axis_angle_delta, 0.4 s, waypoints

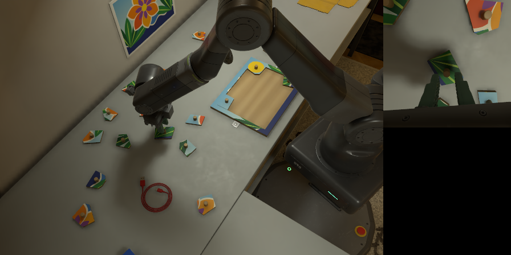R 399 -453 49, 0 0 -100, -87 -50 1, 24. Base. Camera 653 114 937, -30 -47 -83, -77 63 -8

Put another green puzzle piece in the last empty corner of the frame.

position: 0.0 0.0 -2.7; rotation: 0.38 -0.92 0.00 0.5
base: 0.0 0.0 0.0
